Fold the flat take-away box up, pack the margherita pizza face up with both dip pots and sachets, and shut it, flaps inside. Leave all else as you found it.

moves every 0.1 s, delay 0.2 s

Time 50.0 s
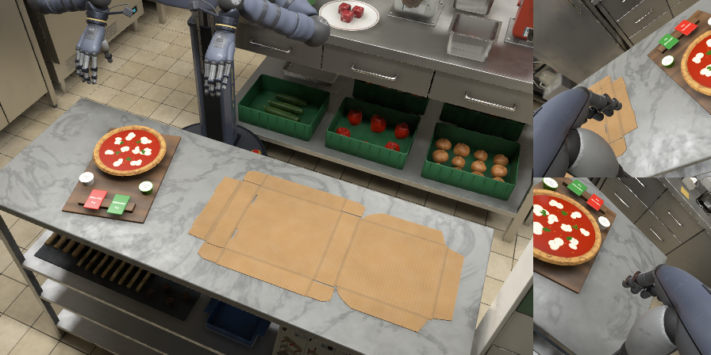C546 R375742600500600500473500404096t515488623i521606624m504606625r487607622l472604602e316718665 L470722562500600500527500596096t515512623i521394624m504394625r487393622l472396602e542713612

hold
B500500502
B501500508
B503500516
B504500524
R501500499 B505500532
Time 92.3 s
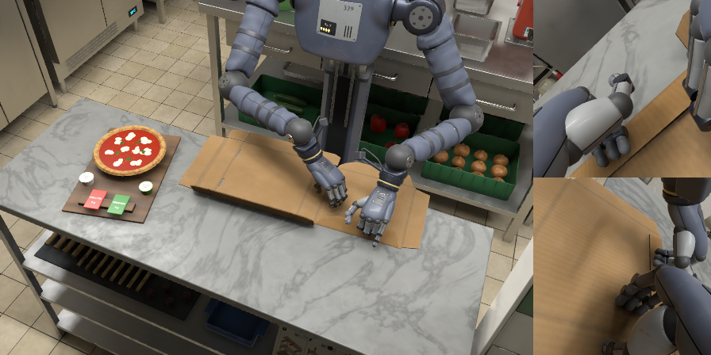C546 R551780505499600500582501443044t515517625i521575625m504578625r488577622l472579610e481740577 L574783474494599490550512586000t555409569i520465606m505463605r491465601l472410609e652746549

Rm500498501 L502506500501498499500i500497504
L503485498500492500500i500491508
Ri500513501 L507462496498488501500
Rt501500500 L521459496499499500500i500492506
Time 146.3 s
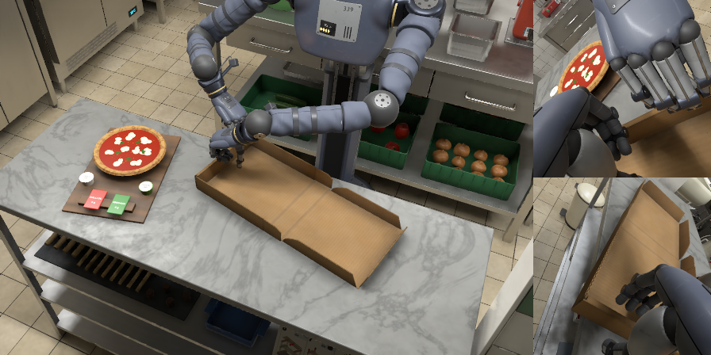C546 R482765553500600500576499435044t515517624i521576626m504576625r488577622l472579609e451738641 L481763524491600504587509451018t513497625i520465607m505463605r490464602l479461560e583712514

hold
L496500503
hold
L502500499
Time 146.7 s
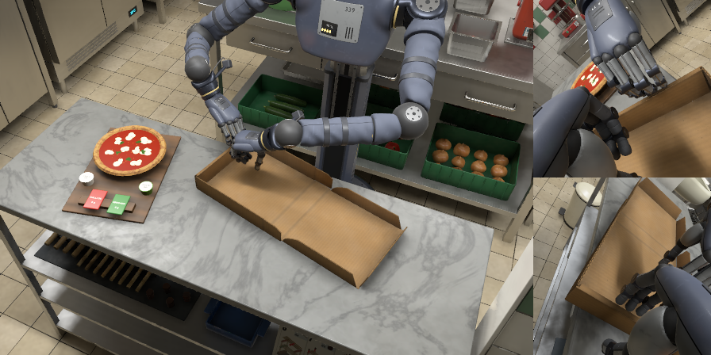C546 R479765552500600500576500435044t515517624i521576626m504576625r488577622l472579609e450737641 L490762522482598510585521452019t513497625i520465607m505463605r490464602l479461560e597716511

R503500499
R503500500
hold
R500500501
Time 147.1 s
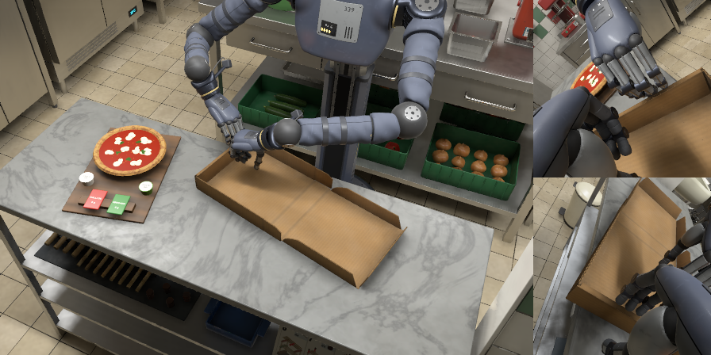C546 R479765552500600500576500435044t515517624i521576626m504576625r488577622l472579609e450737641 L490762523482598510585521452019t513498625i520465607m505463605r490464602l479461560e596716511

hold
hold
R501501500 L523501500502501503500t502484500i499479514m501501487r501502486
R500502500 L545501500503502505500t502486500i496464518m501494469r500497467
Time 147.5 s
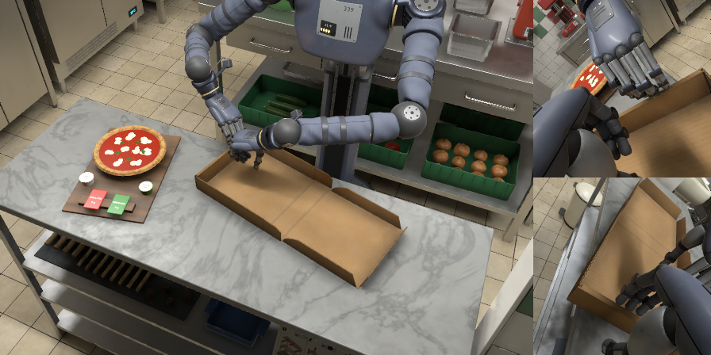C546 R479765552500600500576500435044t515517624i521576626m504576625r488577622l472579609e450737641 L490762523482598510585520452019t513498625i520465607m505463605r490464602l479461560e596716511

L554501499504502506500i496462515
R502501500 L554501499504502506500i496475505e555508505
R501503500 L552504500504503506500e553506508
R499503500 L548508501504503505500r500500498
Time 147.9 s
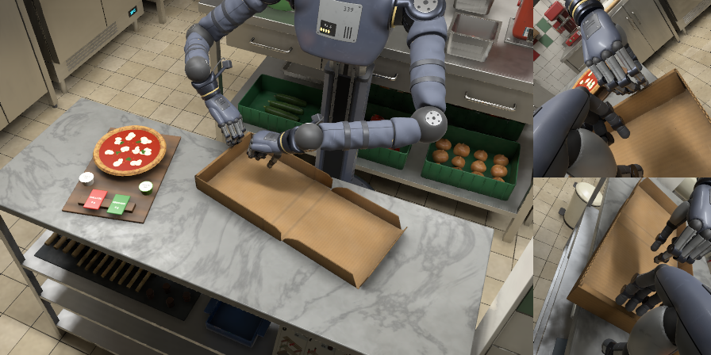C546 R479765552500600500576500435044t515517624i521576626m504576625r488577622l472579609e450737641 L505762523476596514583528451024t515485625i517433625m506459578r490463572l479461560e614720511

R499502500 L537522503503502503500r500500498
R500502500 L525533505502501502500
R500504500 L515528508r500499499
R499505500500499500500 L510516511500499500500
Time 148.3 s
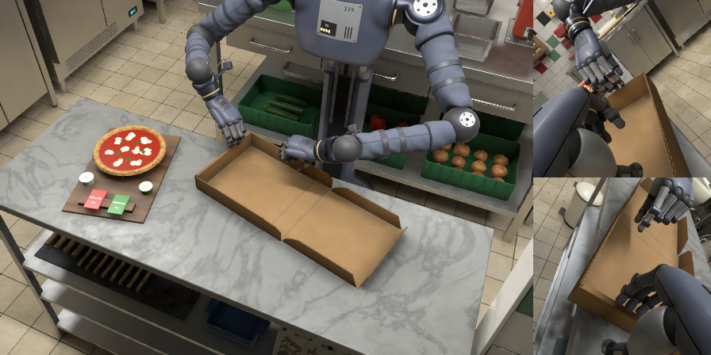C546 R480766552500600500576500435044t515517624i521576626m504576625r488577622l472579609e450737641 L526767523469593520578536450029t515484625i515422625m506457574r490461568l479461560e634724516

R497504499501494500500m500501501 L508507518499493500500
R496504499501488500500 L508502524500487499500r500499499
R496504498501484501500m500502502 L507501528500485499500t501500500e523492505
R496504498501484501500 L505500527500485500500
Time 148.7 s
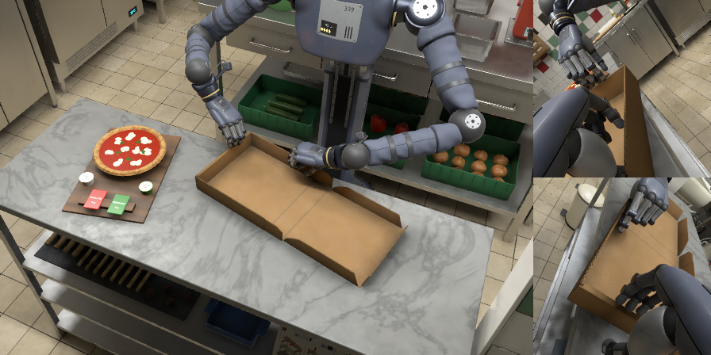C546 R479767551501600499578499438043t515517624i521576626m504575624r488577622l472579609e450737640 L531775529468593518580537453029t514484624i515422625m506457574r490461567l479461560e641727521

R496504499501488500500 L502499521500488501500
R497504499501493500500 L500499515501493501500
R498504500501496501500 L500499507501496500500t502500500
Rm499501502
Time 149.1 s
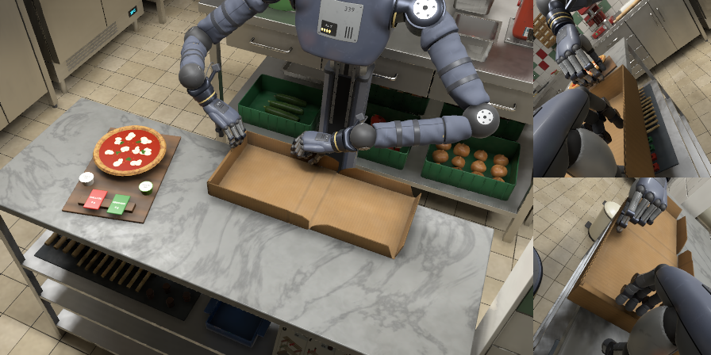C546 R478767550501600499590499456044t515518624i521576626m504576625r488577622l472579609e448737634 L534775539465593511588537471029t514484624i515422625m506457574r490460566l479461560e649725524

L500500499500500500500
hold
hold
R499501500 L499493497500500501500
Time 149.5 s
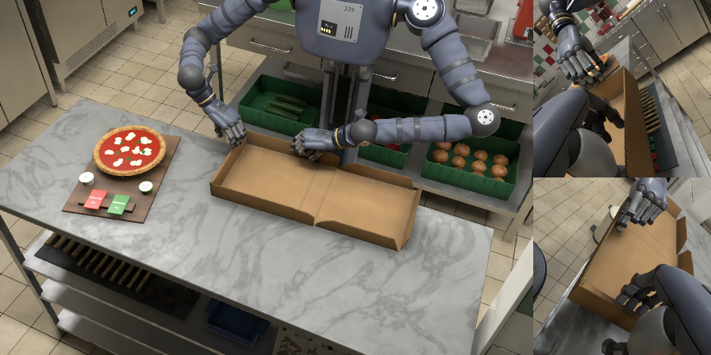C546 R478767550501600499591499459044t515518624i521576626m504576625r488577622l472579609e448736633 L534775541464593511589538474029t515484624i515422625m506457574r490460566l479461560e650726525

R500499500 L500486493500499502500
R500503499 L502479491501498504500
R500507500 L505477492502498506500t499500500
R500510500 L507483494502498506500e512489501
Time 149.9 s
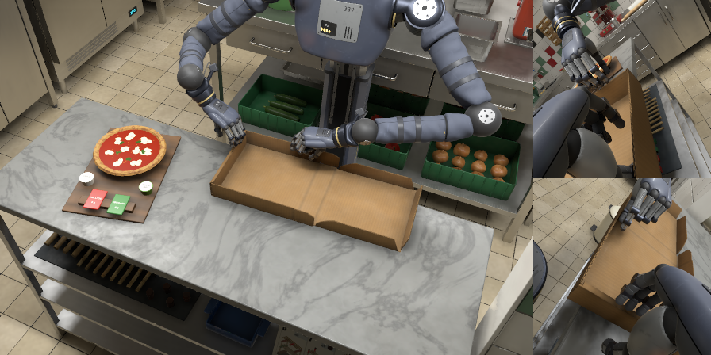C546 R478766550500600500591499459044t515518624i521576626m504577626r488577622l472579609e448736633 L534772540463592511589539475029t516484624i515422625m506457574r490460566l479461560e651725524

R499513500 L506490495501498505500
R498516500 L505493495501499504500
R497518501m499504503 L506493495501499504500
R497521501 L506494495501498504500
